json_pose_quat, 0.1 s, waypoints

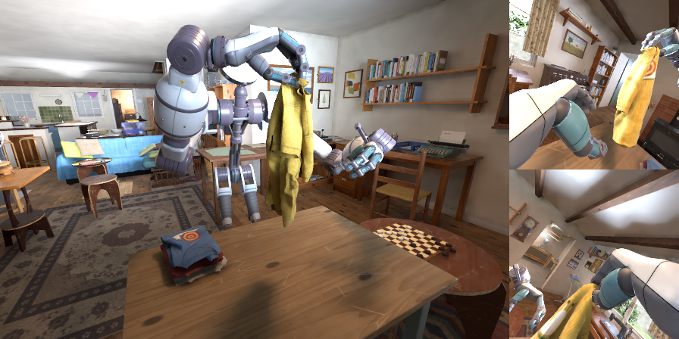R 870 -63 1368, 26 69 -67, 23 63 74, 0, tips 20 53 152, 30 69 155, 6 68 154. L 809 155 1106, -4 -86 -50, -93 21 -29, 76, tips 21 -10 153, 30 -106 154, 6 -106 155. Base. Camera 1388 -336 1308, -92 30 -27, 31 95 -2
{"right": {"position": [0.870, -0.063, 1.368], "rotation": [0.073, 0.162, 0.900, 0.398], "gripper": 0.000, "thumb": [0.020, 0.053, 0.152], "index": [0.030, 0.069, 0.155], "middle": [0.006, 0.068, 0.154]}, "left": {"position": [0.809, 0.155, 1.106], "rotation": [0.297, 0.483, -0.719, 0.401], "gripper": 0.076, "thumb": [0.021, -0.010, 0.153], "index": [0.030, -0.106, 0.154], "middle": [0.006, -0.106, 0.155]}, "base": [0.000, 0.000, 0.000]}

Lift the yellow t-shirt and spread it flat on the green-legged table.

{"right": {"position": [0.870, -0.062, 1.368], "rotation": [0.058, 0.135, 0.906, 0.397], "gripper": 0.001, "thumb": [0.023, 0.064, 0.148], "index": [0.030, 0.058, 0.151], "middle": [0.007, 0.064, 0.152]}, "left": {"position": [0.820, 0.141, 1.111], "rotation": [0.326, 0.487, -0.702, 0.404], "gripper": 0.078, "thumb": [0.021, -0.008, 0.153], "index": [0.030, -0.107, 0.154], "middle": [0.006, -0.108, 0.155]}}
